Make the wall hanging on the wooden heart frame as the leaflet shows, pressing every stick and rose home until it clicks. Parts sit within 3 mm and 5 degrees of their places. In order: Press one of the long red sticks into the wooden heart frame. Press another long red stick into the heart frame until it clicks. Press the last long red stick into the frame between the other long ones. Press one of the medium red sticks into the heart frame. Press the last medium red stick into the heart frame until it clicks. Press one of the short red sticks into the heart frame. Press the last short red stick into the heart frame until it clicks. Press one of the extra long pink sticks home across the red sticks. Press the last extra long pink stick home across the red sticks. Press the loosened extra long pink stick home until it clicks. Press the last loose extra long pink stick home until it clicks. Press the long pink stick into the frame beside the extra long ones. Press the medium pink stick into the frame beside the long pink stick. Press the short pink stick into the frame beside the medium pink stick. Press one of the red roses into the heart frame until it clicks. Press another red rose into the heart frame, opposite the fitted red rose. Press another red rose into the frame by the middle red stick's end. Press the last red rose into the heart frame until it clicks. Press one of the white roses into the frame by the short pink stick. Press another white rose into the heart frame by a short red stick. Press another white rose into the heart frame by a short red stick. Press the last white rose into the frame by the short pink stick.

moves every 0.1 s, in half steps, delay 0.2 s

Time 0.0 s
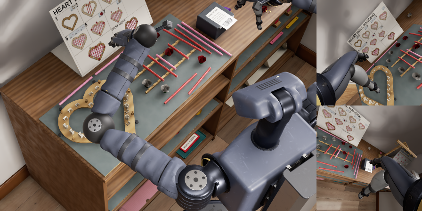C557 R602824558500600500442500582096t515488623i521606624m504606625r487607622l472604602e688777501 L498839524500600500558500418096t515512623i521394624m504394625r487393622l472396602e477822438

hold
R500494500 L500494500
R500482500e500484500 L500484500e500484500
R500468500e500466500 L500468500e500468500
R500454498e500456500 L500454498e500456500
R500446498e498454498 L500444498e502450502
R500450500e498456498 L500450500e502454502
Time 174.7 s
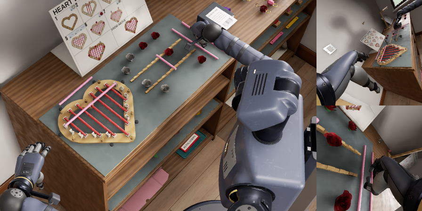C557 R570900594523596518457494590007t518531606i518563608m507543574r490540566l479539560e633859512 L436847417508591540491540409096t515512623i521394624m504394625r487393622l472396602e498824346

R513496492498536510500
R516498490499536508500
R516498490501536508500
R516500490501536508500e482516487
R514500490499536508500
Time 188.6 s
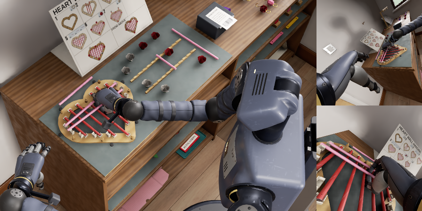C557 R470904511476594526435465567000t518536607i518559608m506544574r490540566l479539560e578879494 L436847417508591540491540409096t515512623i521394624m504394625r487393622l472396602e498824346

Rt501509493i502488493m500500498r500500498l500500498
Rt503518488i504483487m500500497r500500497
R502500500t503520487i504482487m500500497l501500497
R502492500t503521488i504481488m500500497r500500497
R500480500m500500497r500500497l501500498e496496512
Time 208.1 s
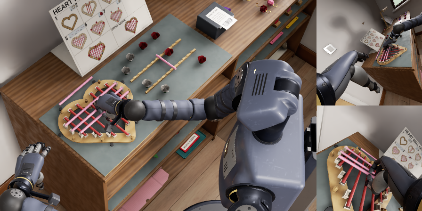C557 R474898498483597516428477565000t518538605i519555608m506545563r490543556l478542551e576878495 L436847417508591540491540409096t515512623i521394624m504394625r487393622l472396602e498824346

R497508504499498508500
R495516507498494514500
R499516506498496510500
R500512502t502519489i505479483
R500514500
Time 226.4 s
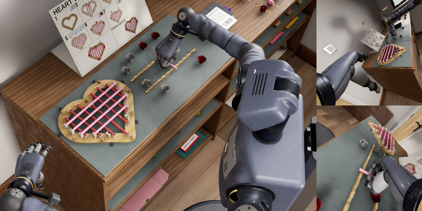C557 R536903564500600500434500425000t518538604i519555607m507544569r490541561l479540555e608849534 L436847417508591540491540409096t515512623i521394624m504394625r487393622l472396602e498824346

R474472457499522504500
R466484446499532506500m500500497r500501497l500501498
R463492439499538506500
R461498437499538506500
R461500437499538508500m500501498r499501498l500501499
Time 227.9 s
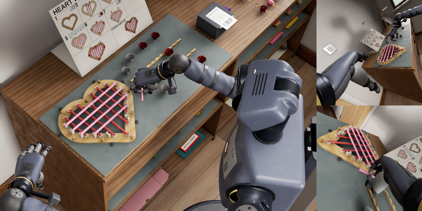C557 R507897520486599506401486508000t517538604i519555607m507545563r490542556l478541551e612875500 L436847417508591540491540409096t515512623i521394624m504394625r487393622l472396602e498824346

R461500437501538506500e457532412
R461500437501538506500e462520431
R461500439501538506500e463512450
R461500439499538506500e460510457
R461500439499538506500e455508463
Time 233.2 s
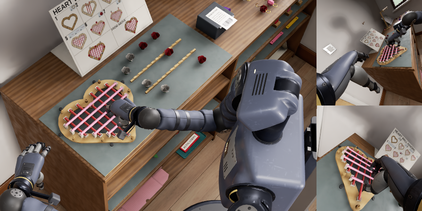C557 R486889487481597517432475569032t518517620i516581623m505547597r490540566l478539559e583882485 L436847417508591540491540409096t515512623i521394624m504394625r487393622l472396602e498824346

Rt498493499m502520501
hold
R502500502t500505501i501497500m501495500
R511500518502502500500t500513501i500490500m500489500
R523500536504504503500t500514501m500489500
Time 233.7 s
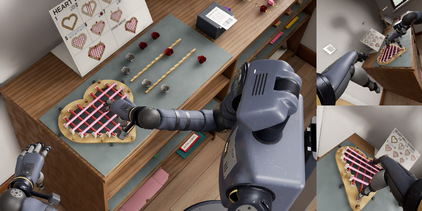C557 R486889487481597517432475569096t515488623i523602625m506605626r490540566l478539559e583882485 L436847417508591540491540409096t515512623i521394624m504394625r487393622l472396602e498824346

R539500561504506503500t500512500m500489500
R550500581506508503500t500511500i500493499m500489500
R557500590507508505500t500512500i500489500m500488500e571486552
R558502592507508505500t500512500i500489500m500488500e575480552
R558502592506510503500t500509500i500489500m500489500e574474546
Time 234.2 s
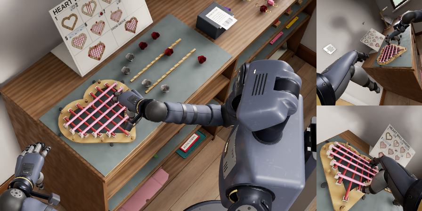C557 R494889499480596520436472571069t515506625i523591626m506589626r490540566l478539559e592881491 L436847417508591540491540409096t515512623i521394624m504394625r487393622l472396602e498824346

R558500594506510503500t500502500i500495500m500494500e573470540
R558500594507510505500t500502500i500495500m500497500e573468536
R560502595507510505500t500502499m500497499e574468532
R560502595508510503500t501515497i500492498m500492497r500500498l500500498e569464525
R558502592508510503500t500504499i500497499m500498499r500501500l501500500e564464520
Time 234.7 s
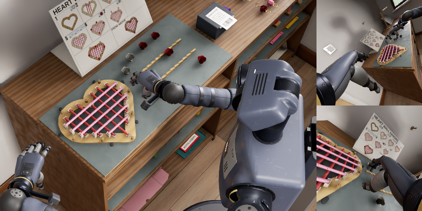C557 R511889527478593528444464575043t515517625i523576626m506575626r490540566l478539559e616872505 L436847417508591540491540409096t515512623i521394624m504394625r487393622l472396602e498824346

R558502592508510503500t499498501i500501500m500502501r500500501e560464516
R558502594508510503500r500500501l500500501e555466511
R558500594507510505500e550468506
R560502593507510505500m500501500e546470503
R563500591508508503500e542470501
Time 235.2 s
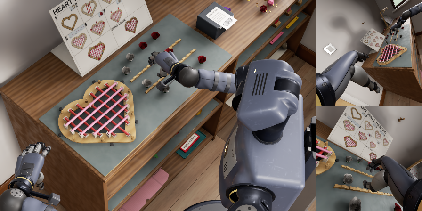C557 R527890553478591536452458577039t515520625i523574625m506574625r490540566l479539559e631862509 L436847417508591540491540409096t515512623i521394624m504394625r487393622l472396602e498824346

R559500586508508503500e534474501
R537506563
R513512534
R500508514
R499504504
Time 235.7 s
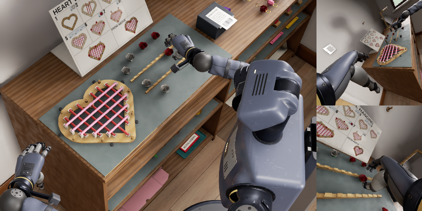C557 R540891573477588541458453577040t515519625i523574625m506574625r490540566l478539559e638857510 L436847417508591540491540409096t515512623i521394624m504394625r487393622l472396602e498824346

hold
R500500500
hold
hold
R499512504
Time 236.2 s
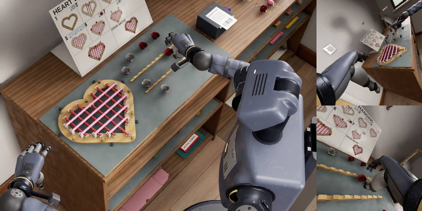C557 R540892575477588542458452577040t515519625i523574625m506574625r490540566l478539559e638857510 L436847417508591540491540409096t515512623i521394624m504394625r487393622l472396602e498824346

R496524510
R496530514
R496528514
R494524511
R495520507
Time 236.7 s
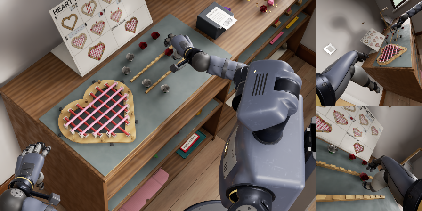C557 R539896577477588542458452577040t515519625i523574625m506574625r490540566l478539559e636859509 L436847417508591540491540409096t515512623i521394624m504394625r487393622l472396602e498824346

R497512504
R500506502
hold
Rt501498500
Rt501504500i500496500m500496500
R502506502t501505500m500495500
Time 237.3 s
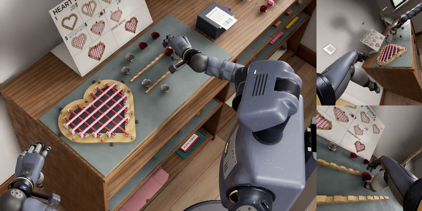C557 R538899578477588542458452577039t514521625i523574625m506574625r490540566l478539559e634861509 L436847417508591540491540409096t515512623i521394624m504394625r487393622l472396602e498824346

Rt500505500i500496500m500495500
R500504502t500504500i500496500m500495500
R500500500t500503500i500496500m500495500
R500486500t500503500i500496500m500495500
R497468495t500499500i500496500m500500499e506484513
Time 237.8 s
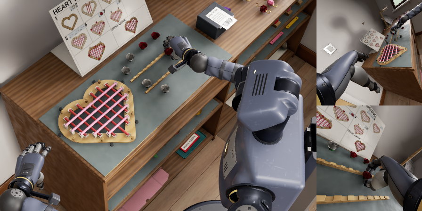C557 R538900579477588542458452577026t515527624i523568625m506568626r490540566l478539559e634861509 L436847417508591540491540409096t515512623i521394624m504394625r487393622l472396602e498824346

R487452482i500495500e501486516
R471446463502502500500t500506499i500499500m500497499e490500511
R451462440504502503500t501512497i500498499m500494499r500500497l501500498e470524495
R436482421504502503500t501510498i500499499m500495499e452542480
R431496412504502501500t501509498i499497499r500500497l501501497e442550471
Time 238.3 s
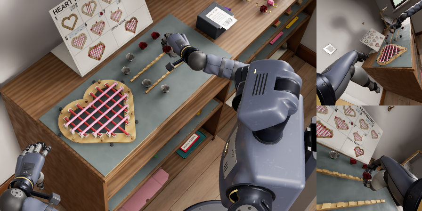C557 R534890573477587543459451577025t515526625i524566626m506566625r490540566l478539559e634859511 L436847417508591540491540409096t515512623i521394624m504394625r487393622l472396602e498824346

R429498410506502501500t501509498i499495499m500494498r500500497e437552466
R429500410506502503500t501510498r500500497l501500498e433550463
R429500410504502503500t501511498i500494499m500493498r500500497l500500498e430546458
R431500412504502503500t501512497r500500497l500500498e428540454
R433500414504502503500i499494498l500500498e429534452
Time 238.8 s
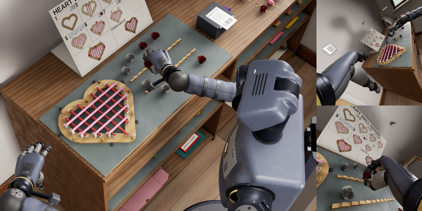C557 R513889548477585548462447576023t515528624i524567625m507566625r490540561l479540555e614874501 L436847417508591540491540409096t515512623i521394624m504394625r487393622l472396602e498824346

R438500419r500501497l500501498e432528455
R444500430502500502500l500501498e440522460
R466508458
R488518486
R500516500r500501499l500501499
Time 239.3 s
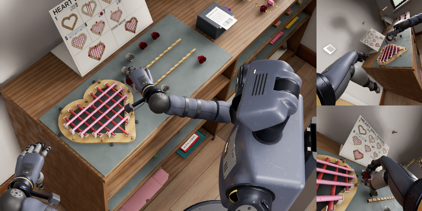C557 R498889529476583550464444575022t516528624i523566625m507565625r490541557l478541552e598881491 L436847417508591540491540409096t515512623i521394624m504394625r487393622l472396602e498824346

hold
hold
Rr499501499
hold
R502500500
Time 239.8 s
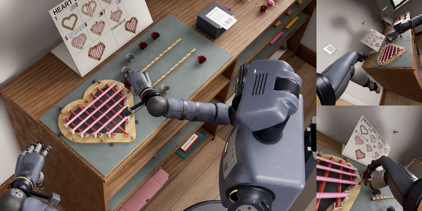C557 R498891529475583550464444575022t516528624i523566625m507565625r490542556l478542551e599881490 L436847417508591540491540409096t515512623i521394624m504394625r487393622l472396602e498824346

hold
R502506502
R502514502
R502516502
R502516500
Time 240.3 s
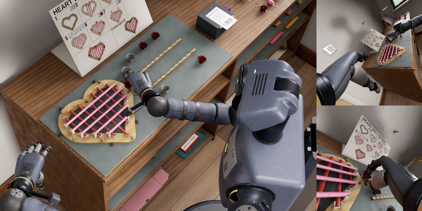C557 R498893529475583550464445575022t516528624i523566625m507565625r490542556l478542551e599881490 L436847417508591540491540409096t515512623i521394624m504394625r487393622l472396602e498824346

R500512500
R500510498
hold
hold
Rm499493497r500501500
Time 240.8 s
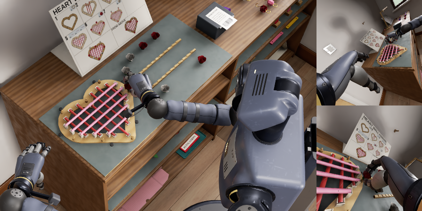C557 R498895529475583550464444575023t516529624i524567625m507566625r490542556l478542551e600881490 L436847417508591540491540409096t515512623i521394624m504394625r487393622l472396602e498824346

hold
R500506500
hold
R500500500500500500500
hold
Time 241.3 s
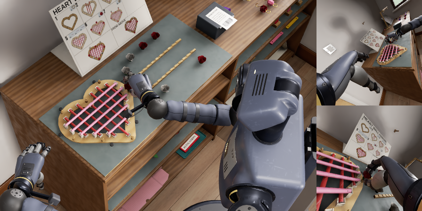C557 R498895529475583550464444575022t515529624i523567625m506565625r490543556l478542551e600881490 L436847417508591540491540409096t515512623i521394624m504394625r487393622l472396602e498824346

hold
hold
Rt500509498i500495499m500494498
R502502500t500504499i500498499m500497499
R502504500498500498500t500499500i500501500m500501500
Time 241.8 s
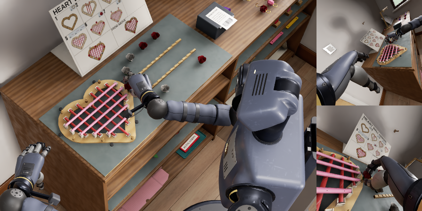C557 R498895529475583550464444574022t515529624i523567625m506565625r490543556l478542551e600881490 L436847417508591540491540409096t515512623i521394624m504394625r487393622l472396602e498824346

R502506502t500498500i500502500m500502500
Rt500497500i500503500m500503500
Rt500497500
hold
Rt500498500i500499500r500499502l500499501
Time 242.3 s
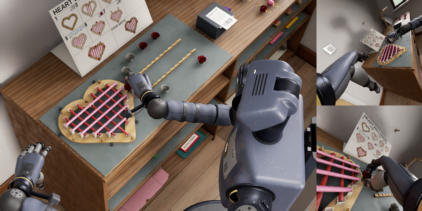C557 R499896529476583550463445575029t515525624i524570625m506569625r490543556l478542551e600881490 L436847417508591540491540409096t515512623i521394624m504394625r487393622l472396602e498824346

Ri500499500m500501500r500499504l501498505
R500498498r500497505l500499503
R500496498r500499506l501499505
R503492492492500497500l501499504
R506486487483500491500r500501503l501499504
R509482481478500488500r500500502l500500502
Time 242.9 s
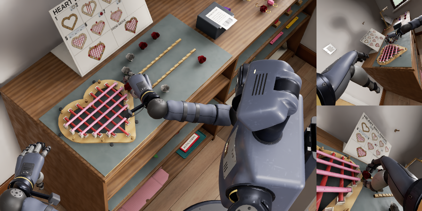C557 R499895529477585548463447576031t515524624i524570625m506570625r490541563l479540557e600881489 L436847417508591540491540409096t515512623i521394624m504394625r487393622l472396602e498824346

R509484479476500488500l500500501
R506492485483500491500r500499501
R503504492r500499501
R502512498
R502516500
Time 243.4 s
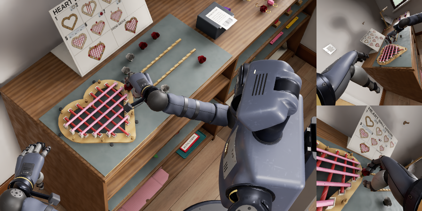C557 R501893524484593534459462583031t515524624i524570625m506570625r490540565l479539559e597882488 L436847417508591540491540409096t515512623i521394624m504394625r487393622l472396602e498824346

R500522500
R500526502m500500501
R500530502
R502530502m501499501
R502530502i499497500
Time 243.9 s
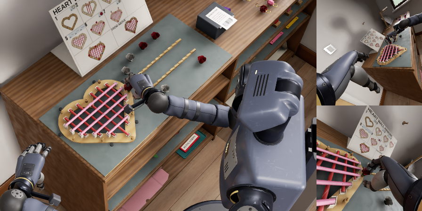C557 R501894524482592536460460582033t515524624i524572625m506571624r490540566l479539559e597882487 L436846416508591540491541409096t515512623i521394624m504394625r487393622l472396602e498824346

hold
hold
R499512504t500496500i499500500m501503502
R499496506i499501500
R501484516i498501500m501504501e493496517
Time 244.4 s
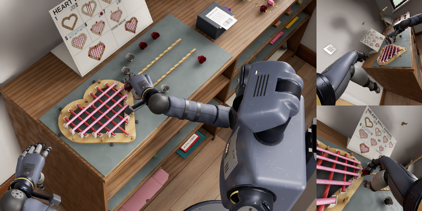C557 R501894524482591536460459582034t515524624i524572625m506572625r490540566l479539559e598882487 L437846416508591540491541409096t515512623i521394624m504394625r487393622l472396602e498824346

R505478531498500500500t500498500i499501500m500504501
R512482554502498502500i500501500m499501499
R518492578504498503500i501501500m499499499
R521498595504498503500
R523500601506498503500e532476554
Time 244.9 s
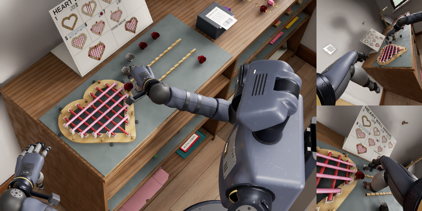C557 R503890535482592536459460582040t515519624i523574625m506575625r490540566l479539559e600880494 L436846417508591540491540409096t515512623i521394624m504394625r487393622l472396602e498824346

R523500601506498503500e532474554
R523500599506498503500e529472547
R523500599506498503500e526472543
R521498598506498503500e522472542
R521498597506498503500e518474539
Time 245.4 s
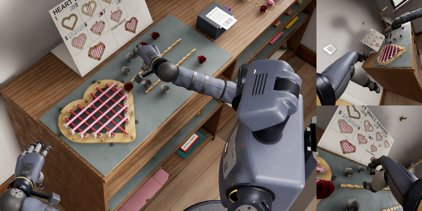C557 R509890562479590539458456579040t515519624i524574625m506574625r490540566l479539559e608873507 L436846417508591540491540409096t515512623i521394624m504394625r487393622l472396602e498824346

R518498588506498503500e515476535
R513506561e506484523
R505510533e498494510
R500510512e496500501
R497504504e498500500
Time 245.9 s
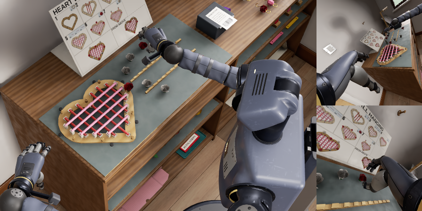C557 R513891581477588542458453577040t515519624i524574625m506574625r490540566l479539559e610868515 L436847417508591540491540409096t515512623i521394624m504394625r487393622l472396602e498824346

hold
hold
hold
R497512506
R494522513
R492528515
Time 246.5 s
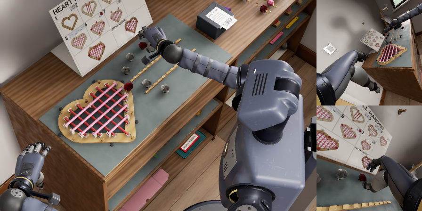C557 R513892582477588542458452577040t515519624i524574625m506574625r490540566l479539559e610868515 L436847417508591540491540409096t515512623i521394624m504394625r487393622l472396602e498824346

R492528515
R494526513
R494522509
R497514504
R500506502
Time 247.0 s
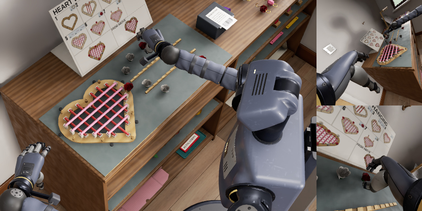C557 R511899586478588542458453577040t515519624i524574625m506574625r490540566l479539559e606869514 L436847417508591540491540409096t515512623i521394624m504394625r487393622l472396602e498824346

hold
hold
R500506502t500502501i500496500m500496500
Rt500503500i500495500m500495500
Rt500504500i500495500m500495500
Rt500504500i500495500m500495500
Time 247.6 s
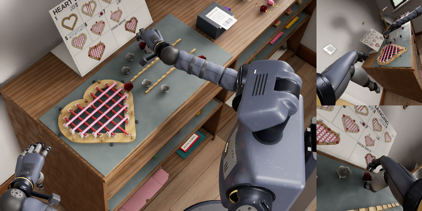C557 R510900586477588542458452577035t515522624i524572625m506573625r490540566l479539559e605869514 L436847417508591540491540409096t515512623i521394624m504394625r487393622l472396602e498824346

R500488500i500495500m500495500
R498470498t500503500i500495500m500495500
R492454485t500499500i500495500m500495500
R483448465t500502500i500499500m500499500e497496506
R467460440502498500500t501508499i499498499m500498499r500501499l500500499e487508494
